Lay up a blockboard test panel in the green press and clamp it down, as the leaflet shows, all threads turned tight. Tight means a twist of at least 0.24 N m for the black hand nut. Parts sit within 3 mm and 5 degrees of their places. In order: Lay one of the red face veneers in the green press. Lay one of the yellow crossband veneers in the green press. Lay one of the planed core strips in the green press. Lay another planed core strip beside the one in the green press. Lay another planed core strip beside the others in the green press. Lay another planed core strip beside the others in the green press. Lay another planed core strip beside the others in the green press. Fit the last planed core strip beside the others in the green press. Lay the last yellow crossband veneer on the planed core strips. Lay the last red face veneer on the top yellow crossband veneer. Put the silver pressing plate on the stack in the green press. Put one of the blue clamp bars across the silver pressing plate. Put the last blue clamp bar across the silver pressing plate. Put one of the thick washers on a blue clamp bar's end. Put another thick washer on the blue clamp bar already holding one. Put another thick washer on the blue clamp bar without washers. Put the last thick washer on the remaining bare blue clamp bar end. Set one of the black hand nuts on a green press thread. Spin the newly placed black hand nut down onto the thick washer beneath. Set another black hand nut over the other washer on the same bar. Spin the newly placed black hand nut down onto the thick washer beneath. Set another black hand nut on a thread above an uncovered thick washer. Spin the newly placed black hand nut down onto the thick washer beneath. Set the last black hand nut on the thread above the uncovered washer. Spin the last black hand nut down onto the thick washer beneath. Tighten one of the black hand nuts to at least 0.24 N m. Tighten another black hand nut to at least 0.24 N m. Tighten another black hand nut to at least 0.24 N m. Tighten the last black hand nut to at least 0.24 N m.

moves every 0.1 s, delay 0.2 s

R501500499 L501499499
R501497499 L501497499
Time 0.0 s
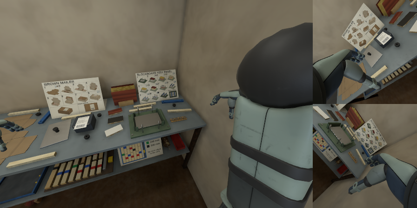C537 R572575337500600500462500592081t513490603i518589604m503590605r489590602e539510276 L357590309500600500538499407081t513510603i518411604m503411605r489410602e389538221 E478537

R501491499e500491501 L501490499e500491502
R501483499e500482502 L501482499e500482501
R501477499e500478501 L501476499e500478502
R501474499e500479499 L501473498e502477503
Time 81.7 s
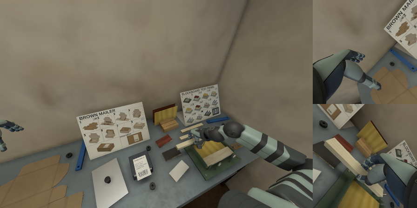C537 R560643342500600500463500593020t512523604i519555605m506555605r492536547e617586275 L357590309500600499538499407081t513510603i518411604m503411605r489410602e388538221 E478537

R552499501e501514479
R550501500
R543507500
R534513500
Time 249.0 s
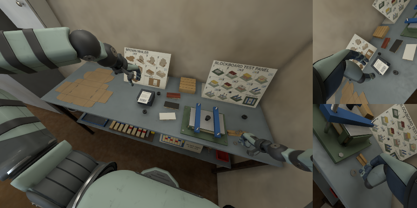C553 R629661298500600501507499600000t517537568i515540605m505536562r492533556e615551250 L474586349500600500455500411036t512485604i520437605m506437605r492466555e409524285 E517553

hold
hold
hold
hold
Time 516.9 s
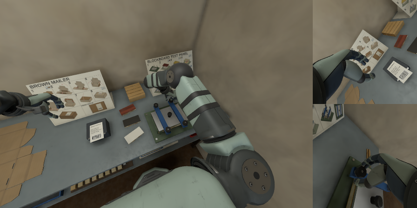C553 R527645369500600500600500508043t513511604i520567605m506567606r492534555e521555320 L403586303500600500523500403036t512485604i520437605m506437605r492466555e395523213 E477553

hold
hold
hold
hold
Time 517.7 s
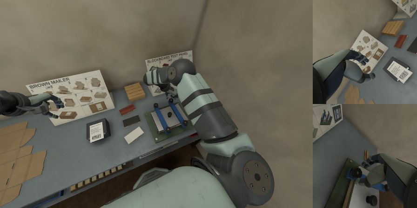C553 R527641369500600500600501508043t513512605i520567605m506567606r492534555e522552319 L403586303500600500523500403036t512485604i520437605m506437605r492466555e395523213 E477553

hold
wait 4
R503506497500492499500t500499500m500501500
R504512495499485499500t500501500m500500499
R503514496499482500500t500501500
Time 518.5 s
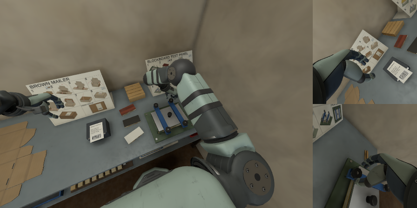C553 R527641369500600500600500509043t513512605i520567605m506567606r492534555e522552319 L403586303500600500523500403036t512485604i520437605m506437605r492466555e395523213 E477553

R502513498500479500500m500499500
R502508499500467500500
R502503500500454500500
R502500499500448501500
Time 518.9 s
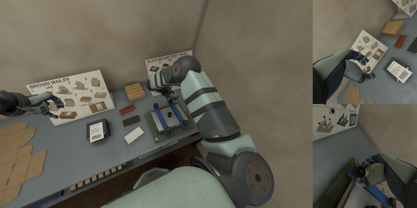C553 R527647367501600499591500541042t513512605i520567605m506567605r492534555e525550320 L403586303500600500523500403036t512485604i520437605m506437605r492466555e395523213 E477553

R502500499500447501500
R502500499500448501500
R501500500499449501500
R501500500499451501500
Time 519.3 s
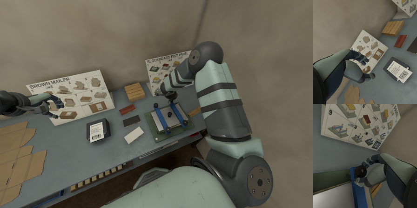C553 R527647367501600499535501594042t513512605i520567605m506566605r492534555e536539318 L403586304500600500523500403036t512485604i520437605m506437605r492466555e395523213 E477553

R501499500500452501500
R501498500501466501500
R501498500501485501500
hold
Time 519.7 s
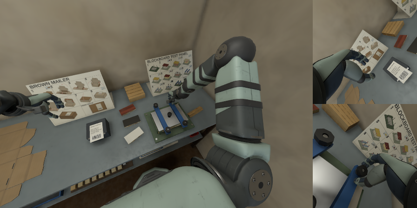C553 R527647367501600499466501594042t513512605i520567605m506566605r492534555e554536317 L403586304500600500523500403036t512485604i520437605m506437605r492466555e394523213 E477553

Ri500499500m500499500
Rt500504500i500496500m500496500
Rt500505500i500495500m500495500
Ri500495500m500495500
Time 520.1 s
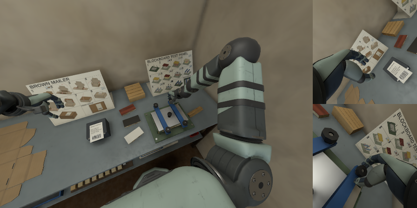C553 R527647367501600500459500591041t513513605i520567605m506566605r492534555e558536317 L403586304500600500523500403036t512485604i520437605m506437605r492466555e395523213 E477553

Rt500504500i500495500m500495500
Rt500504500i500495500m499500500
Rt500504500i500500499m500501500
Rt500505500i500501500
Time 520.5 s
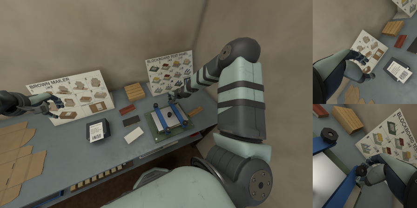C553 R527647368500600500459500591031t513518605i520561606m505561606r492534555e558536317 L403586304500600500523500403036t512485604i520437605m506437605r492466555e394523213 E477553

Rt500503500
Rt500508498i500493499m500494498
Rt501517494i499487497m500489496r500500498
Rt502520493i499486497m499488496
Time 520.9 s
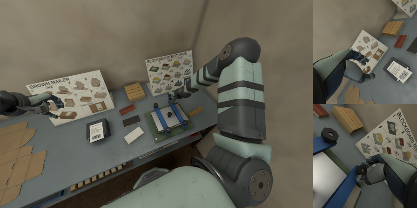C553 R527647367500600500459500591029t513521605i520563606m505563606r492534555e558536317 L403586304500600500523500403036t512485604i520437605m506437605r492466555e394523213 E477553

Rt502521493i498486497m499489497r500500498
Rr500500498
Rt502522492r500500498
Rt502523492i498486496r500500498
Rr500500498
Rt503524491i498485496m501490496r500500498
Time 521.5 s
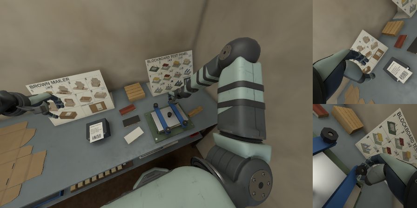C553 R527647367500600500459500591025t513522604i520560605m504559605r492534552e558536317 L403586304500600500523500403036t512485604i520437605m506437605r492466555e395523213 E477553

Rm501489496r500500498
Rt503525491r500501498
R499499498499500500500t503525490r500501498
Rt503526490i499484496
Rt503528488i498483495m500487495r500501499
hold
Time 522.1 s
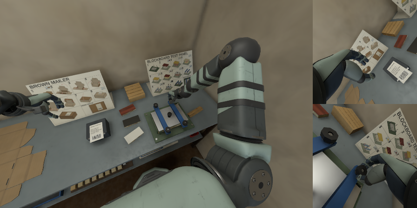C553 R527647367500600499460501591025t513522604i520560605m505559605r492535548e557536317 L403586304500600500523500403036t512485604i520437605m506437605r492466555e394523213 E477553

Rr500501499
R499499498500502500500
R499499498500509500500
R500499498500516500500
R500499499500518500500
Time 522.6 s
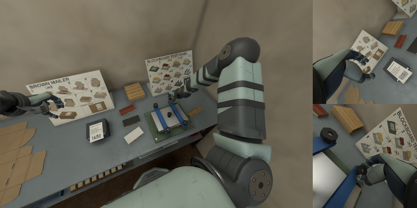C553 R527647367500600499461501592024t513523604i520560605m505559605r492536547e557536317 L403586304500600500523500403036t512485604i520437605m506437605r492466555e394523213 E477553

R500499499500518499500
R501499499500519499500t509528488m499486495
R502499499501519500500
R502499499501519500500t513528489
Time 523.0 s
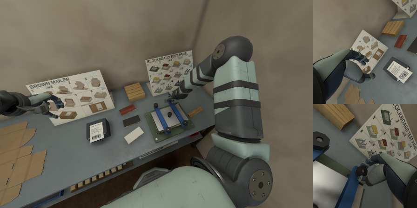C553 R527647367500600499485501599024t507523604i520559605m506560605r492536547e552536317 L403586304500600500523500403036t512485604i520437605m506437605r492466555e395523213 E477553

R502498499500517499500
R502498499500513499500t516528489
R502498499500509500500
R501499499500500500500t518528488i497484495
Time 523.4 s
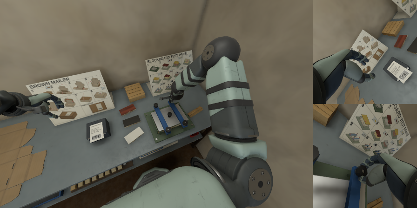C553 R527647367500600500511500599023t504524603i521558605m506559605r492536547e545536317 L403586303500600500523500403036t512485604i520437605m506437605r492466555e395523213 E477553

Rt519528488
Rt520529488i496484495
hold
R500499499500501500500t520529487
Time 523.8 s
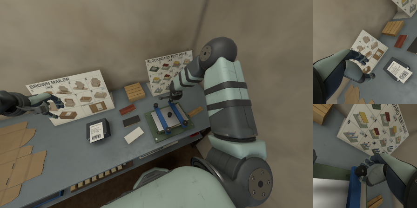C553 R527647367500600500514500599022t505524603i522558605m506559605r492536547e543536318 L403586303500600500523500403036t512485604i520437605m506437605r492466555e395523213 E477553

Rt515528489i497485495m499488495
R501499499500500500500t510513497i498493498m499494498
Rt500499500i500501500m501500500
R500498499499500500500m500501500
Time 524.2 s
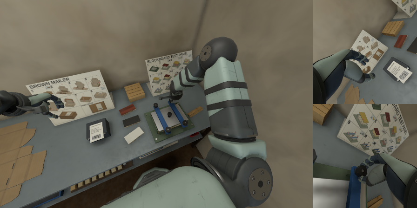C553 R527647367500600500513500599023t505523603i522558605m506559605r492536547e544536318 L403586304500600500523500403036t512485604i520437605m506437605r492466555e395523213 E477553

R500498498499499500500
R500499498500498500500t501500500i500501500m500501500
R501499499500498500500t501499500i500501500m500501500
Rt502494500i499505500m500505500r500499501
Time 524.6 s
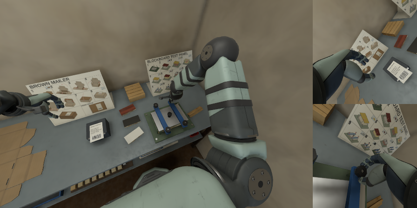C553 R527647367500600499512501599027t504521603i522560605m506561605r492536547e544536317 L403586304500600500523500403036t512485604i520437605m506437605r492466555e395523213 E477553

Rt506488501i499509500m500509500r500499504
R500499499t506491501i498507500m500506500r500498506
Rt505496501i499502500r500499506
R500499499500499500500i499498500m499499500r500499504
